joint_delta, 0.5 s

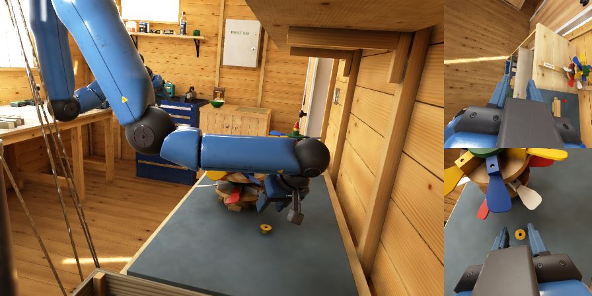R joints 36 20 72 37 -104 -103, 506 -365 92, 17 59 -79, 95 -30 -2, 42. L joints 20 -2 129 1 -84 29, 505 370 255, 65 23 -73, 63 -69 34, 41. Torso joints 836. Base. Camera 16 -865 432, 53 80 -27, 84 -53 8

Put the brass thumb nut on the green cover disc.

R497505462494524464500
